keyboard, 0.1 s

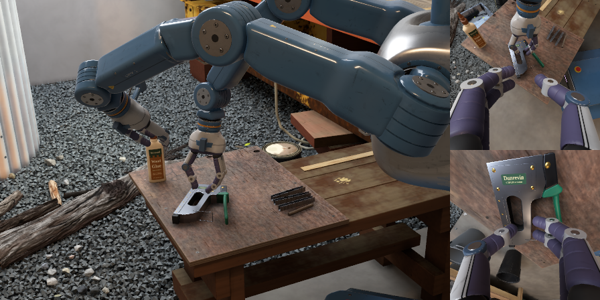R -87 715 1417, -15 98 -12, 95 11 -28, 23, tips 0 -20 146, 12 19 147, -12 19 146. L -177 525 1275, 39 74 55, 82 -1 -57, 29, tips 0 24 146, 12 -23 147, -12 -23 147. Camera 785, -2 40 92, 100 4 0

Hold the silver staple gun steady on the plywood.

L> f9
